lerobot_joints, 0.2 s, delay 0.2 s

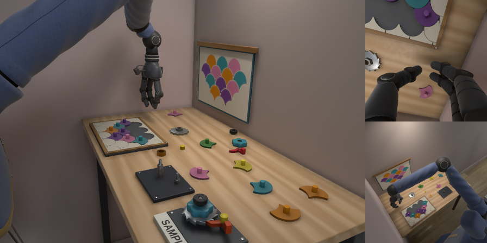R joints 128 -4 -117 86 -62 40 86, 730 219 78, -2 0 -100, -9 100 0, 19, tips 0 -22 177, 15 20 178, -15 20 178. Torso joints 412. Base. Camera 224 -878 395, 49 81 -32, 86 -51 2
{"j1.pos": 127.9, "j2.pos": -4.3, "j3.pos": -117.3, "j4.pos": 86.1, "j5.pos": -62.3, "j6.pos": 40.3, "j7.pos": 85.7, "grip.pos": 12, "thumb_x.pos": 0.0, "thumb_y.pos": -21.6, "thumb_z.pos": 176.7, "index_x.pos": 15.2, "index_y.pos": 19.7, "index_z.pos": 177.9, "middle_x.pos": -15.2, "middle_y.pos": 19.7, "middle_z.pos": 178.0, "t1.pos": 412.2, "forward.pos": 0.0, "left.pos": 0.0, "turn_left.pos": 0.0}

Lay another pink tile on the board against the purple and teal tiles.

{"j1.pos": 128.2, "j2.pos": -11.7, "j3.pos": -129.3, "j4.pos": 72.0, "j5.pos": -53.9, "j6.pos": 49.4, "j7.pos": 50.2, "grip.pos": 12, "thumb_x.pos": 0.0, "thumb_y.pos": -21.3, "thumb_z.pos": 176.6, "index_x.pos": 15.2, "index_y.pos": 19.8, "index_z.pos": 177.9, "middle_x.pos": -15.2, "middle_y.pos": 19.2, "middle_z.pos": 178.0, "t1.pos": 412.4, "forward.pos": 0.0, "left.pos": 0.0, "turn_left.pos": 0.0}
